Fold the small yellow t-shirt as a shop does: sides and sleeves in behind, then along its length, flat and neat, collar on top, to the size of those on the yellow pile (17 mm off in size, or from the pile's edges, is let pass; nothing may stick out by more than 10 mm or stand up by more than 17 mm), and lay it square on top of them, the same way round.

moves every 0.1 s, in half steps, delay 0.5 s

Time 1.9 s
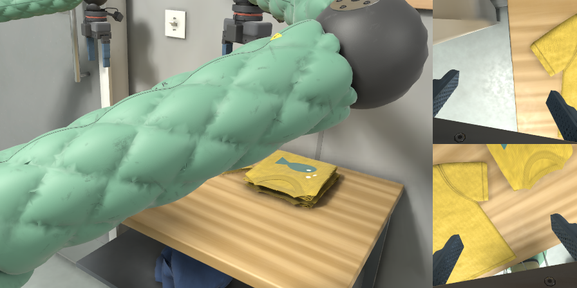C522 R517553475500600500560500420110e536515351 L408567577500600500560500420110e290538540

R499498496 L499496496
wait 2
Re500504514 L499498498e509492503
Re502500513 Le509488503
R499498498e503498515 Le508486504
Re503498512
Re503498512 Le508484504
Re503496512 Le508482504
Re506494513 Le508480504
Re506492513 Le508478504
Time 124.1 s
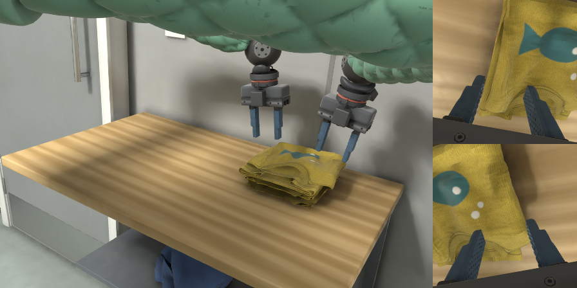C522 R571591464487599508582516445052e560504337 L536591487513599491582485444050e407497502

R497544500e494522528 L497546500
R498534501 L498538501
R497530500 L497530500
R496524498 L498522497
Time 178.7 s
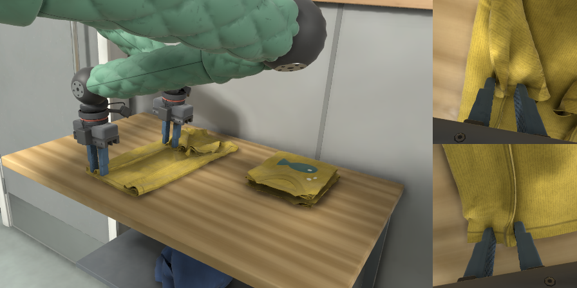C522 R432616477503600497583496444022e527517410 L472614524493600505582509444022e370488522

R496496498500500500497 L502496496500500500497
R496496501 L502496496
R494498499500500500497 L504496495500500500497
R496498501
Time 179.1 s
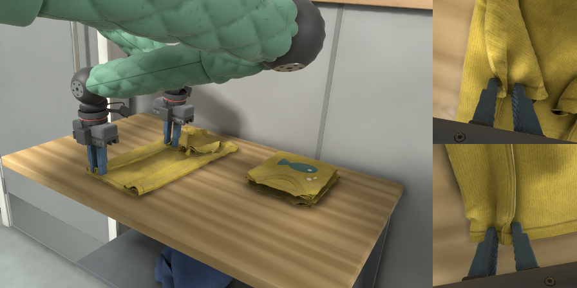C522 R432616478503600497583496444016e526518411 L472614523493600505582509444016e370488522

R496496498500500500497 L502496496500500500497
R497496500 L502496496
R497498500500500500497 L504494495503500500497
R497498500
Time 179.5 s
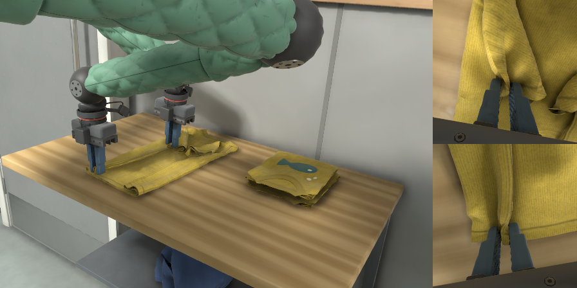C522 R431615478504600497583496444010e526517412 L473614523493600505582508444010e371488521

L500496497500500500500
hold
hold
R499498498500500500507 L499496498500500500507
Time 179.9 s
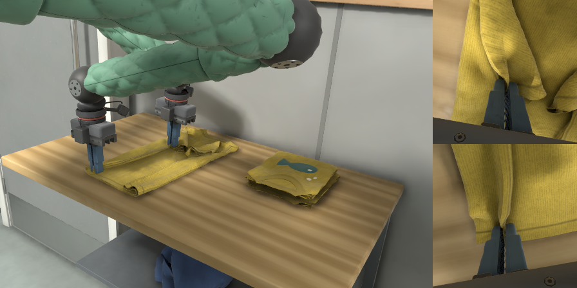C522 R431615478504600497582496444003e525517412 L474613522493600505582508444002e371488521

hold
R498498497500500500507
L500498497
L500498497500500500507
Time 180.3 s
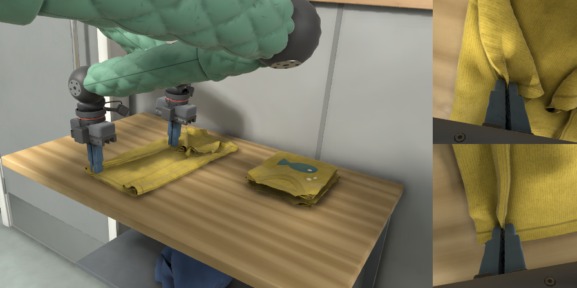C522 R431615478504600497583496444003e525517412 L474613522493600505582509444002e371488521

hold
hold
R497492500e498504501 L498482501500498497500e508504497
R496488501e498498504 L498468501500496497500
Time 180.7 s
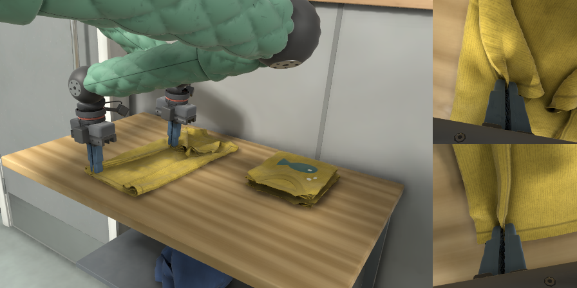C522 R430615478504600497583495444003e525517412 L474613522493600505582509444003e371488521

R496484501e498502501 L499460506498494497500
R496484501e498502501 L496464505498492497500
R496486501501500502500e498500501 L497462510498490497500
R494486502 L497462510499490498500
R494484502 L498460514500488500500
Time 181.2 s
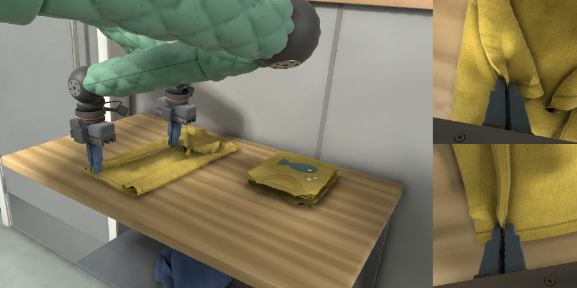C522 R430615479504600497583496444003e525516413 L474611523494600505583508445003e370485522

R494484502501500502500 L498462514500486500500
R496484501502500503500 L498458517500484500500
R497486500 L496458518500484500500
R496486498502500503500 L499460521500484500500
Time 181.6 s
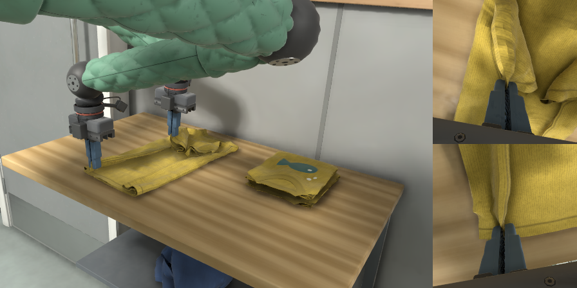C522 R429612479503600498583496444003e525515413 L474604525496600503586505450003e367482523

R496488498502500503500 L501468517501484502500e512500496
R499490498504500505500 L504472512501482502500e521500494
R499490498505500506500 L507474510502482503500e527500492
R500490497505500506500 L507478510502484506500
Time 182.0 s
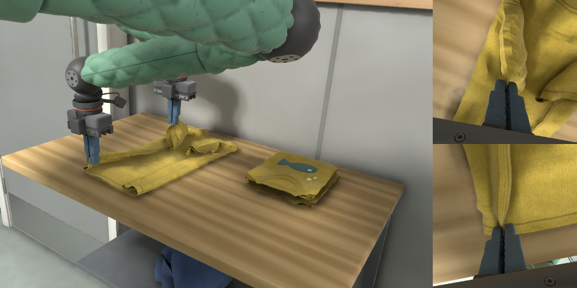C522 R428610480501600499583498444003e525514413 L473596528495600502591505459003e364478523

R502492496506500508500 L508480507502484509500
R502494496507500510500 L506484505503484510500
R502496496507500510500 L505488504503484510500
R502498493509500511500 L508496497503484510500
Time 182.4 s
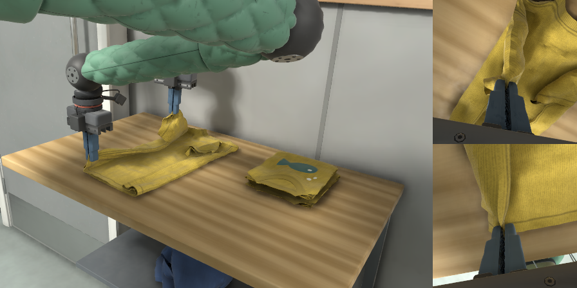C522 R428608480499600500583501444003e527514411 L474590532494600502595506470003e364475523

R504498492508500514500 L514502492503484513500
R505500491509500515500 L522510483502484516500
R511502491511500517500 L530514480502484516500
R510504490513500517500 L533516477501484517500e586540464
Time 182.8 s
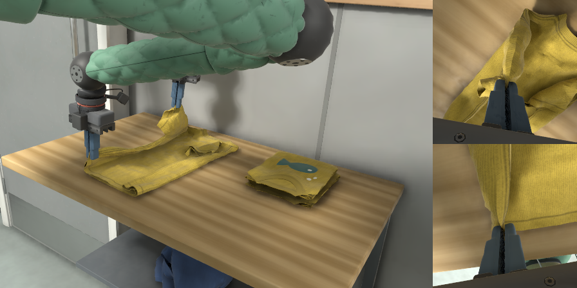C522 R428607480493600505582509444003e530516407 L475587534488599502597512481003e369473521

R510504490513500517500e523522452 L532518476501484517500
R508504491512500516500 L529520475501486517500
R507504492511500517500 L526522478502488516500
R506508491511500517500 L524528482501488517500
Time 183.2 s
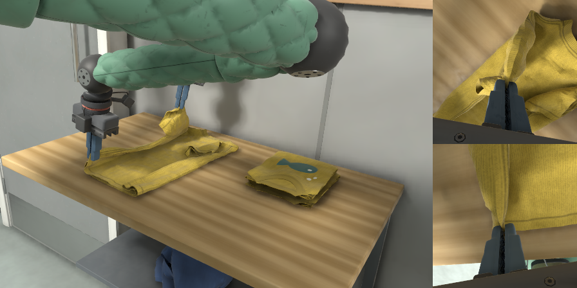C522 R429607479483598511581520445003e535520398 L479589532478598501597522493003e380476517

R507506492512500516500e508518471 L524530482499488516500e567584459
R505508494512500516500e513526457 L521530481499488516500e558594461
R505508496511500517500 L516530485498490514500
R505508494509500515500 L513526485498492514500
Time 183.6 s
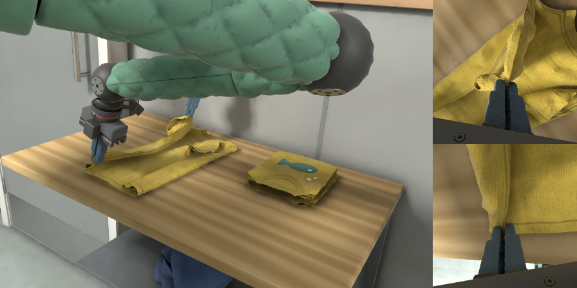C522 R431608477472594519578534447003e540524388 L485593528466594499594534503003e393482511

R505508494510500513500 L513522485498494514500
R502506493510500513500 L512520486500494513500
R502506493510500513500 L511522489500496513500
R502504496508500514500 L510520490499496511500
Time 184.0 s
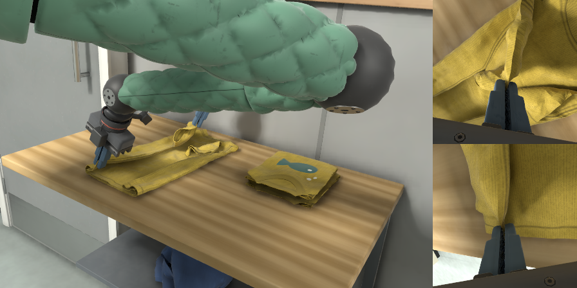C522 R433610476461588526573547450003e544528378 L491600524456589495589545511003e403494505

R502506496508500514500 L507518490499498511500
hold
L498502497500500503500
hold
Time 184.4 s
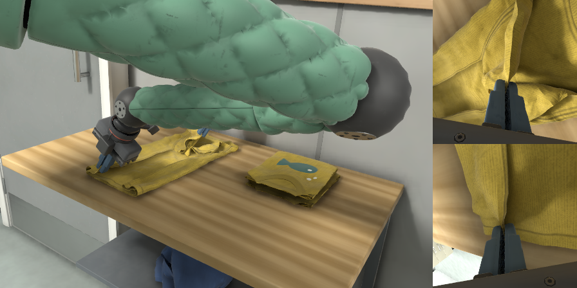C522 R435612475452582532568557454003e546532370 L494605522448585491583553515003e412503497

hold
hold
hold
hold
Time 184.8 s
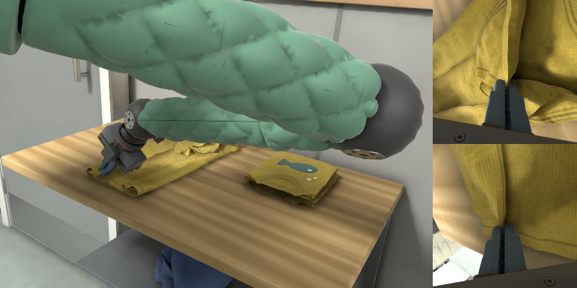C522 R436613474446576536563565457003e546535366 L496609520442581490580559515003e417509492

R496498498
hold
hold
R500496497498500494519 L499496498502502493519
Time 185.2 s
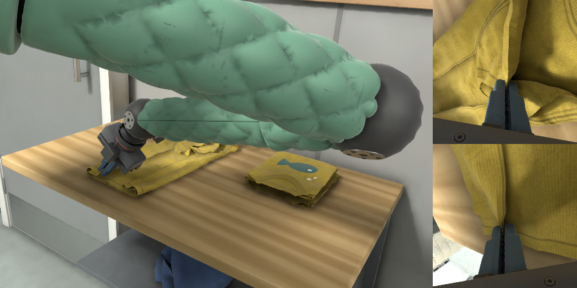C522 R436613474447577536563564457003e546535366 L496609520442581489580559515003e417509492

R504496495494500489500 L505494496503504485500
R507494492492500486500 L510492497503506480500
R507496490488500484500 L512494496501508479500
R511496489487500480500e498468534 L520496493503512478500
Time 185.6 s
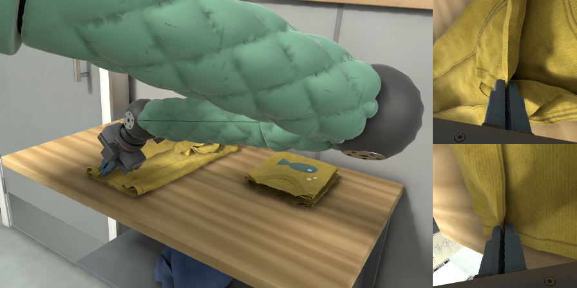C522 R436613474447577536563564457003e546535366 L496609520442581489580559515003e417509492

R516496488485500477500 L525494493502516476500e502494499
R520496487483500475500 L531494488501520474500
R521498484482500473500 L530496487501524472500
R521498481481500472500 L524496489501526472500
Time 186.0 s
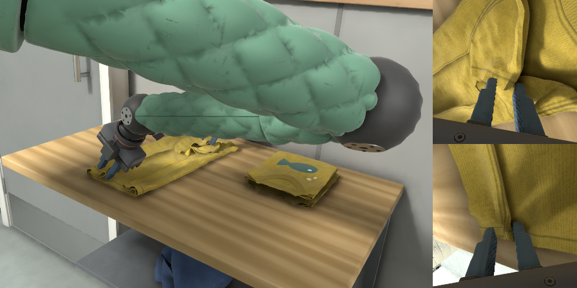C522 R437613473454583532568556454022e546532369 L499608520452587493587549512022e412504497

R524494479482500473500 L515490493499524473500
R526482478482500473500 L504480495496524475500
R530464477483500475500 L486466495496526478500
R535444473483500475500e503440523 L474446492495528476500e442470539
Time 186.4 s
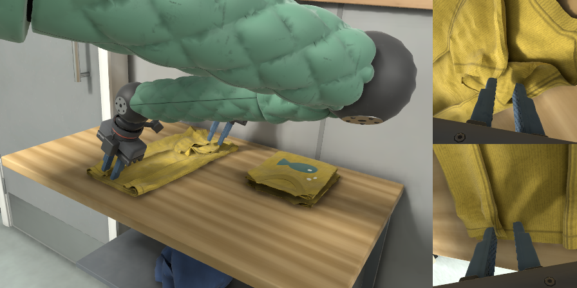C522 R442613470469592522577538448022e546525376 L505608518468595500595532500022e409499500

R540428470483500478500e507434512 L464434490495528476500e432462542
R541426468487500483500e512438496 L455436487494526482500e431468535
R544438466491500489500e517450477 L450448488496522488500
R559454462495500494500 L444462490497520492500
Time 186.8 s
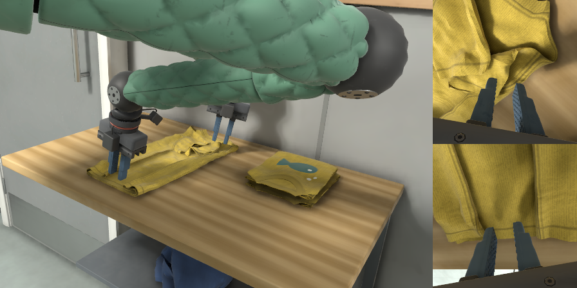C522 R447610466486599510582517445022e545517382 L506605517485599503597515482022e400494507

R574468461498500497500 L435476492499520496500
R589478462 L422484494499520498500
R594478465e531480413 L415486495500518500500e435496524
R599480472e525480418 L408488492498516501500e437488520
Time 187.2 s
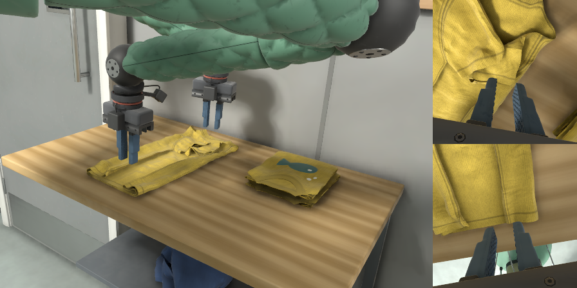C522 R456596460499600501583502444022e548504381 L498593515499600501593501464022e384483516

R594484481e519484430 L410488488500514503500e442490517
R583488497 L419492479500512503500e450496513
R563492513 L436496469e466498508
R550494532 L448498459500504500500
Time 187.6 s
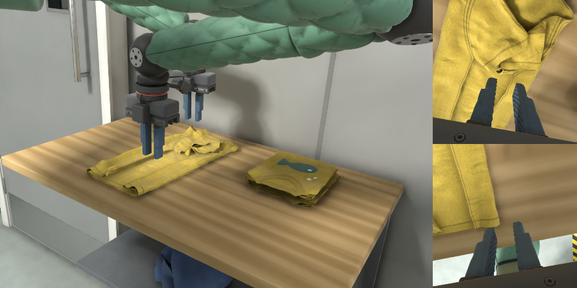C522 R474591452500600500583500444022e555498363 L484590513501600501587499451022e368479522

R538496546 L458500452
R537498562 L462500441498500501500
R542498568e488504550 L463498438e500504500
R543496573e486502554 L463500438e500502500
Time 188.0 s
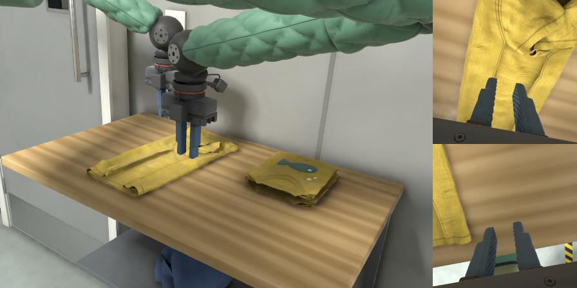C522 R492589451500600500583500444022e558495351 L468588509500600501583500444022e356474525

R543494573e485504557 L464500437e504500499
R539496571e484510555 L467500440
R533498563e483510556 L471502442
R522498559 L476506443
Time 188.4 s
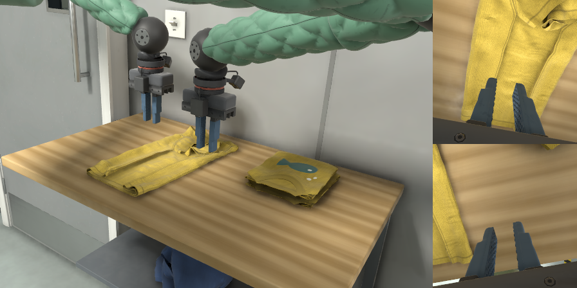C522 R501589463500600500583500444022e557495356 L460589498500600500583500444022e352472526

R511500560 L482508443
R494504565 L491512442
R481508567 L498516441
R466508571e463518584 L504518439e547520492
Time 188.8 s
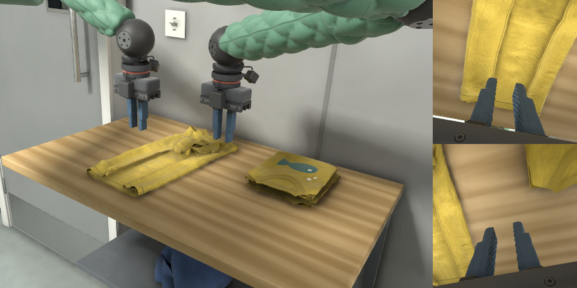C522 R510589477500600500583500444022e555495365 L454589486500600500583500444022e351471525

R458510573e457518591 L510520437
R447512576e453522589 L516524435
R445514570e452528582 L518526441
R461506545 L512514463
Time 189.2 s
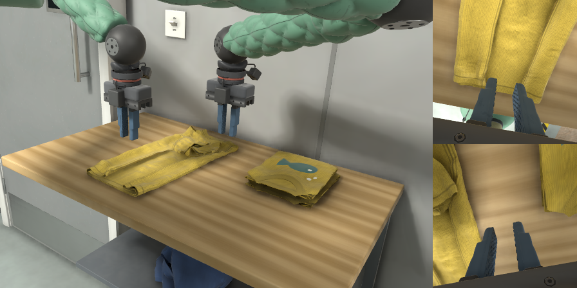C522 R510590490500600500583500444022e551497376 L452592474500600500583500444022e355473525

L503504485
R497496500
hold
R499500498500500500516 L497502500500500500515
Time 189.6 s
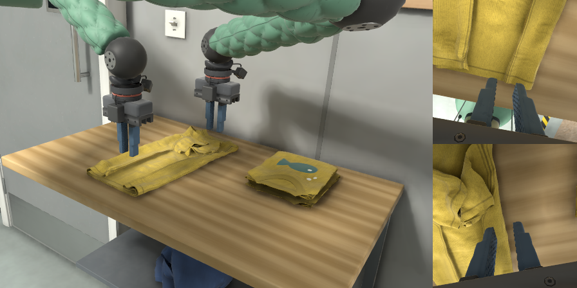C522 R500593506500600500583500444022e543499392 L455597461500600500583500444022e367476522

R502524503498500497500 L497522500501500502500
R506550508495500494500 L498544501502500503500
R507560510496500491500 L498552501
R506550508496500491500e472528536 L498546501501500502500
